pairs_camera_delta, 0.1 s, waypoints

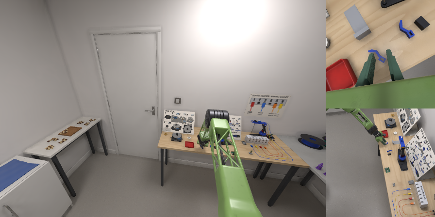R 452 425 1329, 28 53 80, 87 20 -44, 30. Base. Camera 970, 0 -91 -42

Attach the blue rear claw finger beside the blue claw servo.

position x=-1 y=+7 z=+4 rotation rx=+0.1 ry=-1.3 rz=-0.4 | base forward=+0 left=-1 turn_left=+0.0
